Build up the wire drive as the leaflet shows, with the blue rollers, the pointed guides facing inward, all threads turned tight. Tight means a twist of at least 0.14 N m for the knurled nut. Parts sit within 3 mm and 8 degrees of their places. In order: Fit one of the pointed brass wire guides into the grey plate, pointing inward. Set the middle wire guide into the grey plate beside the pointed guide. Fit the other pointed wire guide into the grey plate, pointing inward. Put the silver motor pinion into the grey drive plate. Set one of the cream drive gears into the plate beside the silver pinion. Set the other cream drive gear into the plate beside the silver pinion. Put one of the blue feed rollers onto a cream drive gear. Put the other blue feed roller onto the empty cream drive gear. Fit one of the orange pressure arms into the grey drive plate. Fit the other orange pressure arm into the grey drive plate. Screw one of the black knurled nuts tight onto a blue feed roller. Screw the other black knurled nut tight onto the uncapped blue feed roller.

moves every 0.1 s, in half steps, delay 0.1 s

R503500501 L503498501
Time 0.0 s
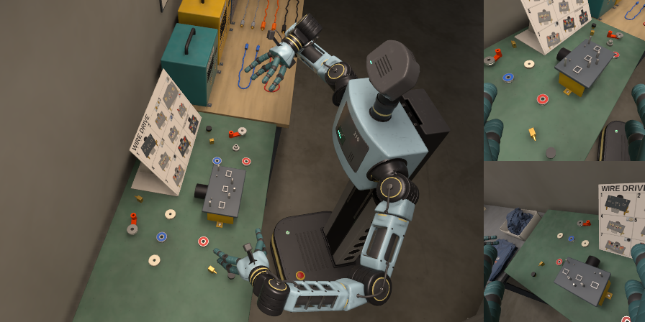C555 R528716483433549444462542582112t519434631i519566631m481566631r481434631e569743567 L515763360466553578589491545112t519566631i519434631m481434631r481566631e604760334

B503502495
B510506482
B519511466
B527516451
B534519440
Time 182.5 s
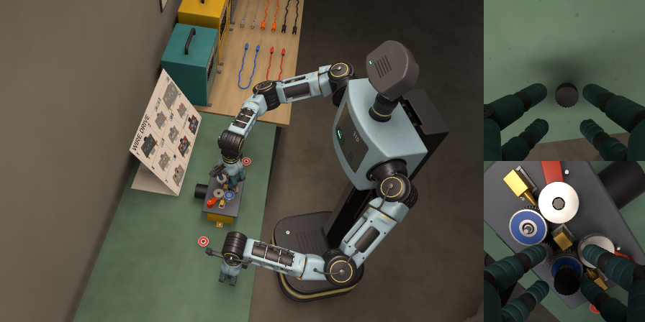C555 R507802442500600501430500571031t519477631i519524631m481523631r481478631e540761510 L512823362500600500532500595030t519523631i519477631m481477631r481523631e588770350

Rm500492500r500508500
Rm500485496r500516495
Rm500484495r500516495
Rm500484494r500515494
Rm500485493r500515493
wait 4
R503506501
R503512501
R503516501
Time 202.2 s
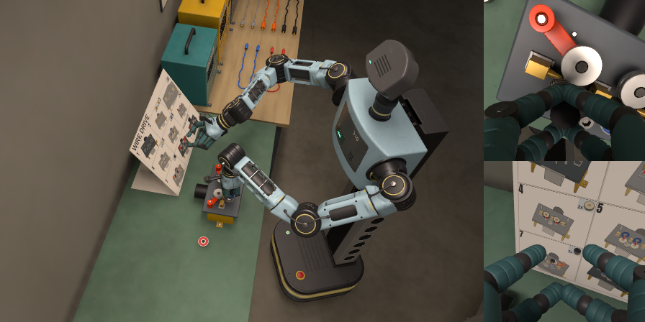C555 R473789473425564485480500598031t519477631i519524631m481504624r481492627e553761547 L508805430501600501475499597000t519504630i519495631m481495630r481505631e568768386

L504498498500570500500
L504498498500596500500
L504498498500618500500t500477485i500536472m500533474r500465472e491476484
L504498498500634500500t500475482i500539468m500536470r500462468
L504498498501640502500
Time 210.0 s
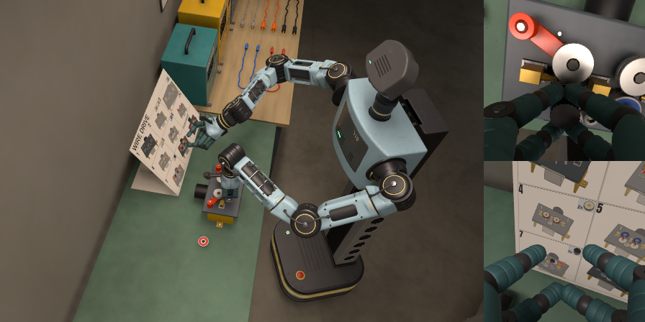C555 R473789473425564485481500598031t519477631i519524631m481504624r481492627e553761547 L508805430500600501500499600000t519506631i519492632m481493631r481508632e568767384

L504500498500632500500t500475483i500537472m500536472r500463472
L504498498500638500500t500474482i500539468m500538469r500461468
L504498498500640500500r500462469
L504498498500642500500t499475483e490474487
L504498498500642500500
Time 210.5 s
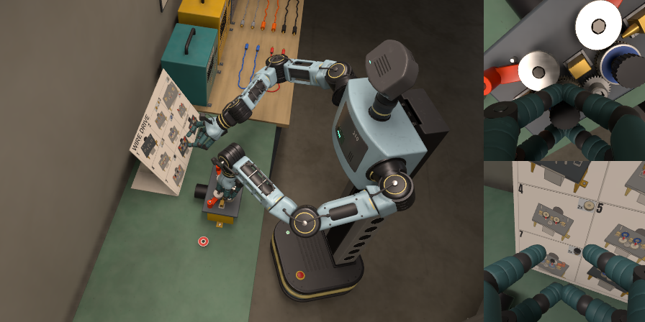C555 R473789473425564485480500598031t519477631i519524631m481504624r481492627e553761547 L508805430501600500584500554000t519503629i519494631m481496630r481505631e566762381

L504498498502642499500
L504496498502642499500
L504496498502644499500
L504496498500644500500
L504498498500642500500
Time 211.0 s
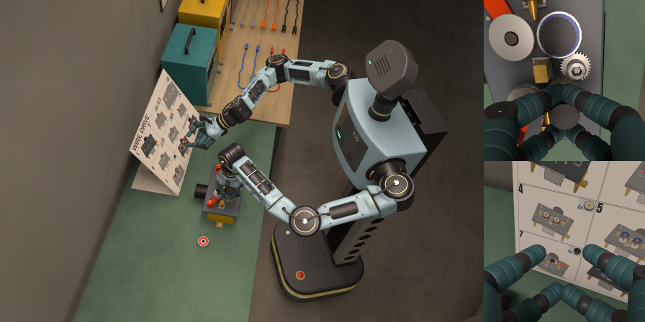C555 R473789473425564485480500598031t519477631i519524631m481504624r481492627e553761547 L508805430500600500594500467000t519503629i519494631m481496630r481505631e565759379

L504496498500642500500e493476494
L504498498500642500500
L503496497500642500500
L503496497500642500500
L503498497500644500500
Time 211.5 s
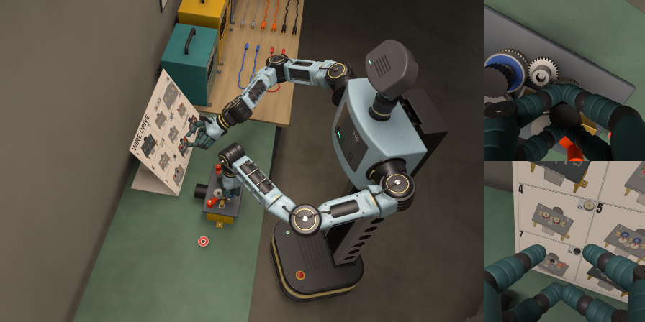C555 R473789473425564485481500598031t519477631i519524631m481504624r481492627e553761547 L508805430500600500523500403000t519503629i519494631m481496630r481505631e564755378

L504496498500644500500
L504496498500644500500
L503496497500642500500
L503496497500642500500e497484497
L503498497501642502500
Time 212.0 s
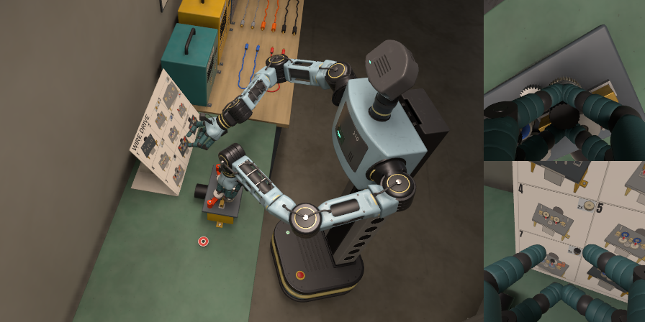C555 R473789473425564485480500598031t519477631i519524631m481504624r481492627e553761547 L508805430500600500423500437000t519503629i519494631m481496630r481505631e563752376

L504496498501642502500
L504496498501642502500
L503496497500632500500
L503496497500614500500e497484499
L504496498500582500500
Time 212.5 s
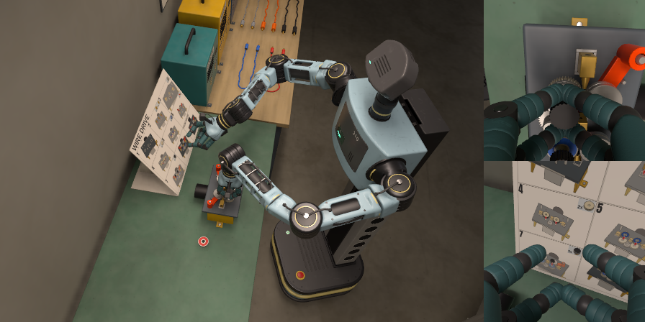C555 R473789473425564485480500598031t519477631i519524631m481504624r481492627e553761547 L508805430500600501402500521000t519503629i519494631m481496630r481505631e563751376

L504496498501548502500
hold
Lt500480487i500533476m500531477r500467476
Lt500482490i500530480m500528481r500471481
hold
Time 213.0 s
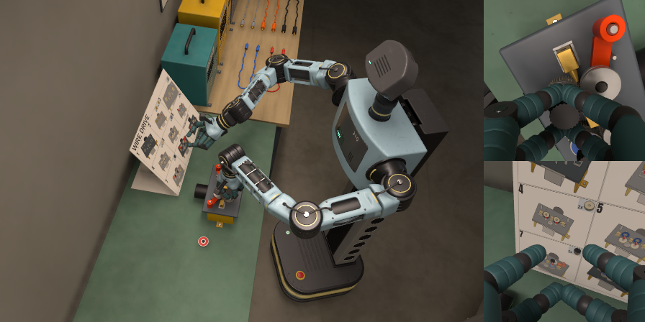C555 R473789473425564485480500598031t519477631i519524631m481504624r481492627e553761547 L508805430500600501416499555000t519503629i519494631m481496630r481506631e563749375

hold
L503498497
hold
L503496497
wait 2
L503496497500486500500t499484491i500527483m500525484r500474483
L503496497500466500500t499495496i500514492m500512493r500487492
L503496497500440500500t499507500i500497499m500495499r500503499
L503498497500416500500t500511501i500491500m500489500r500509500
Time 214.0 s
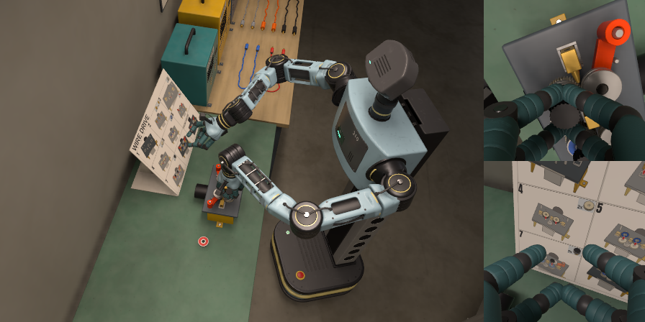C555 R473789473425564485481500598031t519477631i519524631m481504624r481492627e553761547 L508805430500600501411499545000t519505630i519494631m481495630r481506631e563749375

L503498497500394500500m500491501
L503500497500376500500m500492501r500508501
L504500498500366500500m500497501
L503500501500362500500r500501500e498506510
L503498501500360500500
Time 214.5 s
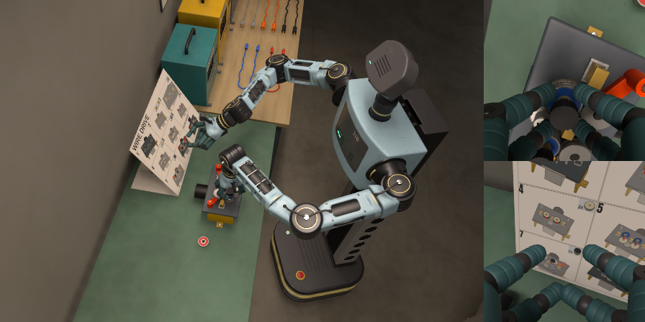C555 R473789473425564485480500598031t519477631i519524631m481504624r481492627e553761547 L508805429499600500405499468013t519515631i519485631m481485631r481516631e563751375

L504498498500360500500
L504498498500360500500
L504500498500360500500
L502500499500360500500
L502498499500360500500
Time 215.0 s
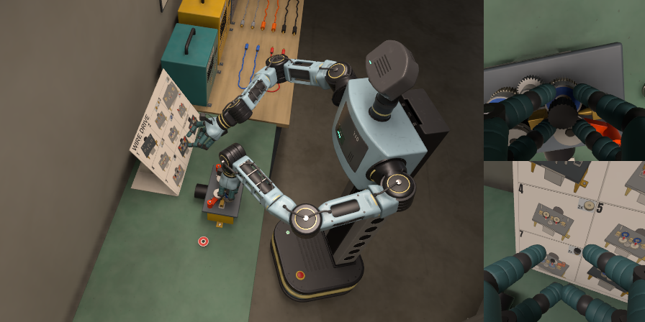C555 R473789473425564485481500598031t519477631i519524631m481504624r481492627e553761547 L508805429499600499485499401014t519515631i519485631m481485631r481515631e564754377

L504498498502362499500e500510509
L504498498500362500500
L504500498500360500500
L502500499501360502500
L502500499501360502500
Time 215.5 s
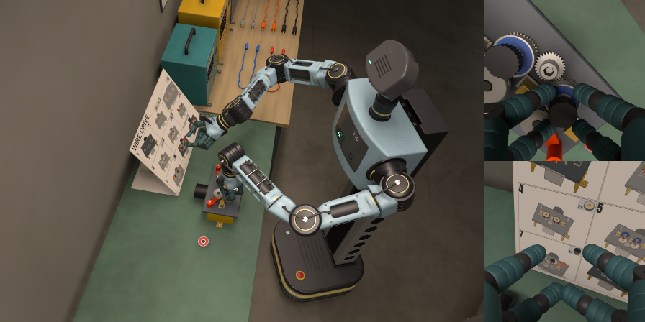C555 R473789473425564485481500598031t519477631i519524631m481504624r481492627e553761547 L508805430501600499567499426014t519515631i519485631m481485631r481515631e564756378

L504498498501360502500
L504498498500360500500e504514509
L503498497500360500500
L503500497500360500500
L502500499500360500500
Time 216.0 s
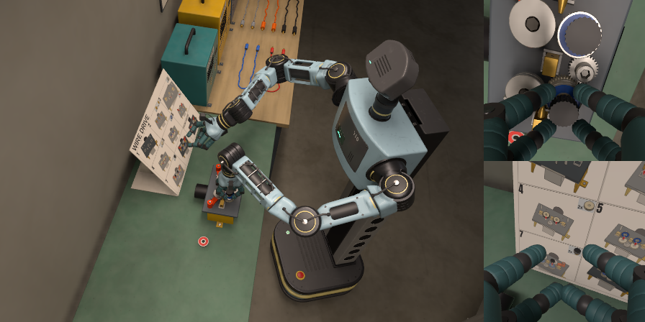C555 R473789473425564485481500598031t519477631i519524631m481504624r481492627e553761547 L508805429501600500597499525014t519515631i519485631m481485631r481515631e565761380

L504500498500360500500
L504498498500360500500e505516511
L504498498498360501500
L504498498498364501500
L502500499500380500500
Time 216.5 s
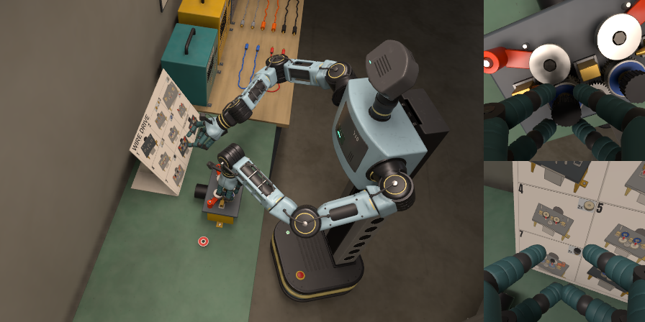C555 R473789473425564485480500598031t519477631i519524631m481504624r481492627e553761547 L508805429501600500541499591014t519515631i519485631m481485631r481515631e566764382

L504500498501402502500
L504500498501436502500
hold
hold
hold
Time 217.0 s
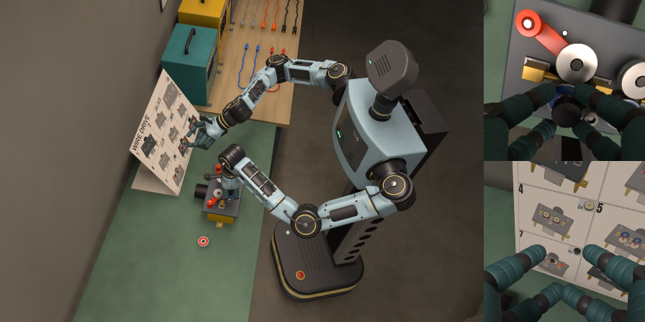C555 R473789473425564485480500598031t519477631i519524631m481504624r481492627e553761547 L508805429500600501488499599014t519515631i519485631m481485631r481515631e568767384

L502498499
hold
Lt500495500i500505500m500506500r500496500
hold
Lt500495500m500506500r500496500
Lt500495500i500505500m500506500r500496500
Lt500495500i500505500m500506500r500496500
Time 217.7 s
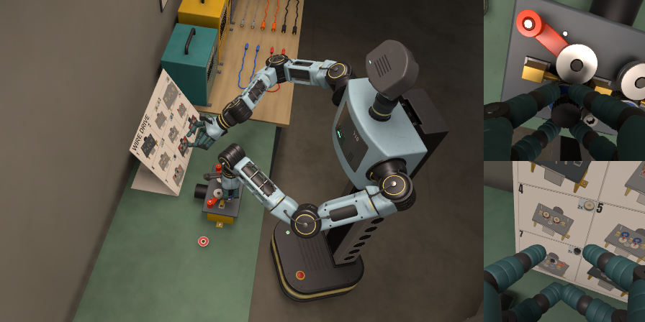C555 R473789473425564485480500598031t519477631i519524631m481504624r481492627e553761547 L508805430500600501488499599005t519510631i519489631m481490631r481512631e568767384

L504500498t500495500i500505500r500496500
Li500504500r500495500
Lr500495500
Lt500489494i500516492m500517491r500485492
Lt500478487i500530480m500531479r500471481
Lt500471480i500539467m500540466r500462468
Lt499473481m500539467r500463469
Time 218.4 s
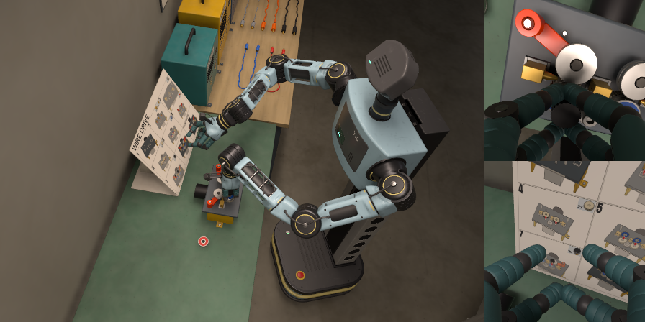C555 R473789473425564485481500598031t519477631i519524631m481504624r481492627e553761547 L508805430500600501488499599000t519504630i519494631m481496631r481506631e568767384

L502498499500508500500t499475484i500536472m500536471r500466473
L502498499500522500500t499481489i500529481m500529480r500472482
L504498498500546500500i500530480m500530479r500472481
L504498498500572500500m500529480
L504498498500596500500i500530480e491478489
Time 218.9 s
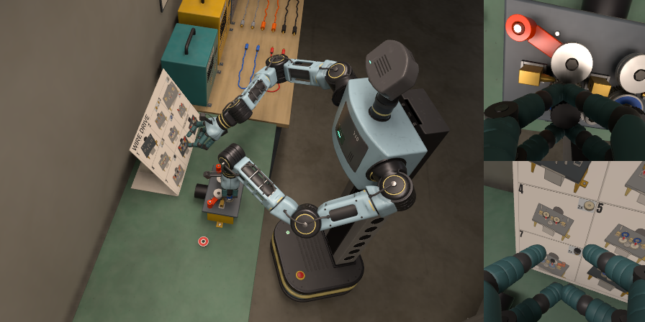C555 R473789473425564485480500598031t519477631i519524631m481504624r481492627e553761547 L508805430500600501503499600000t519504630i519494631m481496631r481506630e568767384

L504498498500616500500t500479488i500531479m500531478r500471480
L504498498500628500500t500477486i500534475m500534474r500467476
L504498498500636500500t500475483i500537470m500537470r500465472
L504498498500638500500t499474482i500539468m500538467r500463470
L504498498500640500500
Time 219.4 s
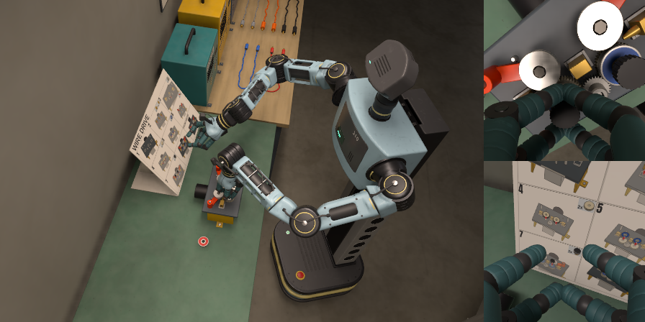C555 R473789473425564485480500598031t519477631i519524631m481504624r481492627e553761547 L508805430501600500577500564000t519504630i519494631m481496631r481506630e566763382

L504498498502640499500
L504498498502640499500e492476488
L503498497500640500500m500538468
L503498497500640500500
L505498496500640500500
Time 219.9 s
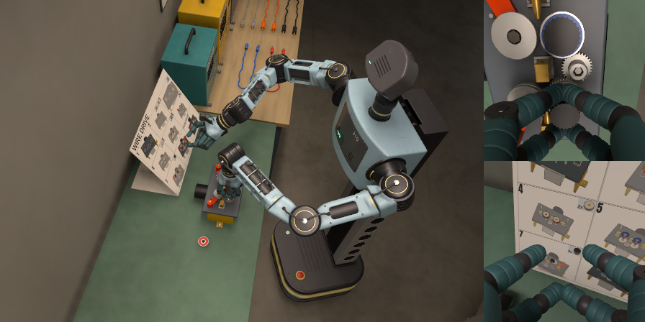C555 R473789473425564485480500598031t519477631i519524631m481504624r481492627e553761547 L508805430500600499596500471000t519503630i519494631m481496631r481506630e565759379

L503498497500640500500
L503498497500640500500
L503498497500640500500
L503498497500640500500
L503498497500640500500e496480495
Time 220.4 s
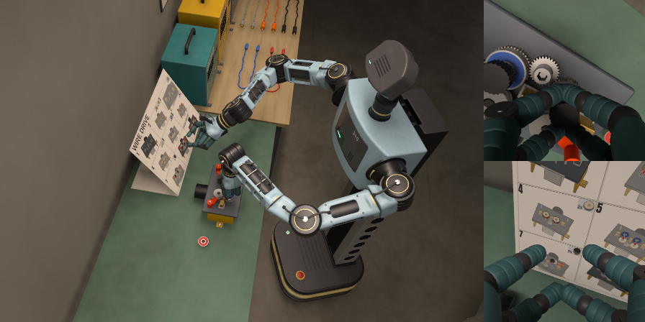C555 R473789473425564485481500598031t519477631i519524631m481504624r481492627e553761547 L508805430500600499528500404000t519503630i519494631m481496631r481506630e564756378

L503498497500640500500
L503496497500640500500
L503498497500640500500
L503498497500640500500
L503498497500640500500
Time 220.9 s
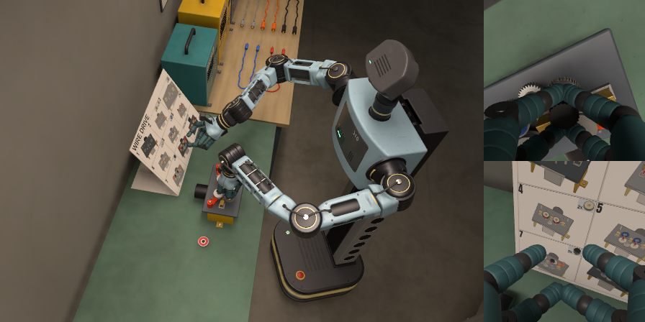C555 R473789473425564485481500598031t519477631i519524631m481504624r481492627e553761547 L508805430500600500435500424000t519503630i519494631m481496631r481506630e564753376

L504498498501640502500
L504498498501640502500e497484497
L503498497501640502500
L503496497500630500500
L503498497500612500500
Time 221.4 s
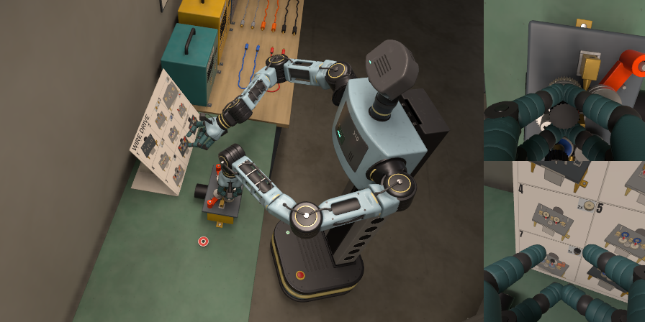C555 R473789473425564485480500598031t519477631i519524631m481504624r481492627e553761547 L508805430500600501401500513000t519503630i519494631m481496631r481506630e563750376

L503496497500582500500
L503496497501548502500
hold
hold
hold
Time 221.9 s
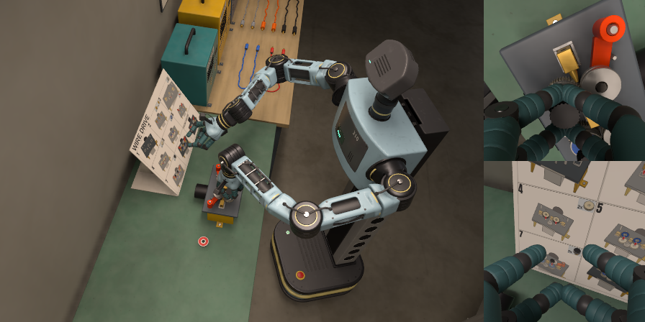C555 R473789473425564485481500598031t519477631i519524631m481504624r481492627e553761547 L508805430500600501417499555000t519504630i519494631m481496631r481506630e563749375

hold
L503498497500484500500i500538469r500464471
L503498497500464500500t500482489i500529479m500528479r500472480
L504498498500438500500t500498497i500509493m500507493r500492494
L504496498500414500500t500510501i500493500m500491500r500507501
L501498497500390500500t500510501i500490500m500490500r500509501e500504504
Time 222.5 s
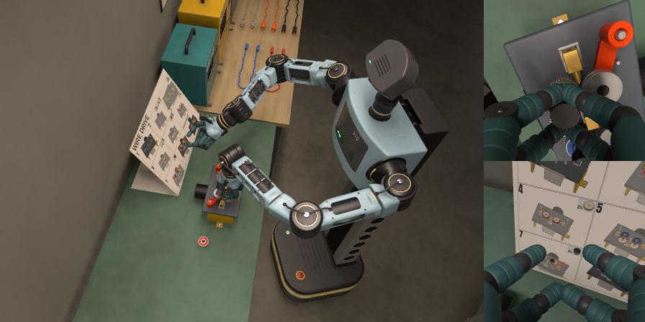C555 R473789473425564485481500598031t519477631i519524631m481504624r481492627e553761547 L508805430500600501407499537000t519506630i519494630m481495630r481506630e563750375

L501498497500370500500i500491501
L502500499500360500500r500507501
L504498500500354500500r500503500
L504498500500354500500
L504498498500354500500e498510510
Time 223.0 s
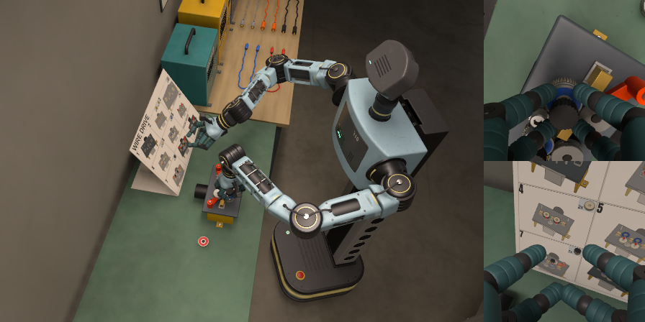C555 R473789473425564485480500598031t519477631i519524631m481504624r481492627e553761547 L508805430499600500410500457013t519515631i519485631m481486631r481515631e563751376

L504500498500354500500
L502500499500352500500
L502498499500352500500
L502498499500352500500
L504500498500354500500e502510508
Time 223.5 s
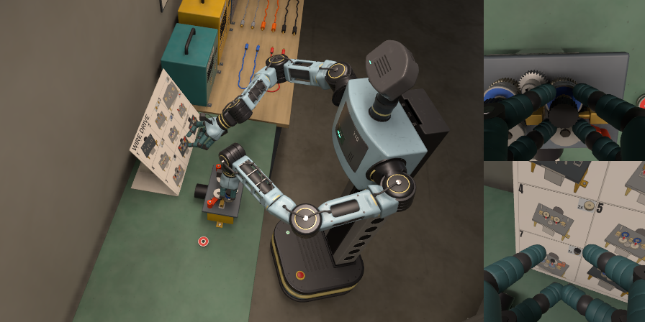C555 R473789473425564485480500598031t519477631i519524631m481504624r481492627e553761547 L508805430500600499492499400014t519515631i519485631m481485631r481515631e564754377

L503500497500354500500
L504500498500354500500
L504498498500352500500
L502498499501352502500
L502498499501352502500
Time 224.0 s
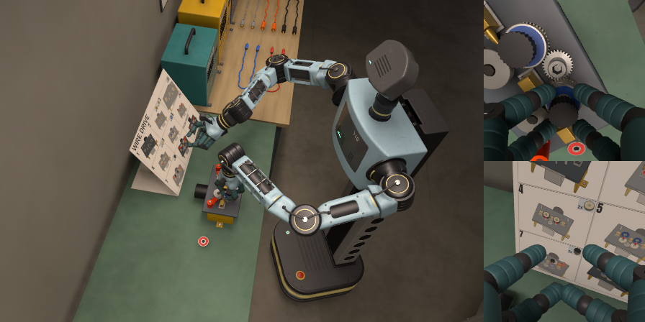C555 R473789473425564485481500598031t519477631i519524631m481504624r481492627e553761547 L508805430501600499582499443014t519515631i519485631m481485631r481515631e564757379

L504500498501354502500
L503500497500354500500e504516509
L504500498500354500500
L504498498500352500500
L504498498500352500500
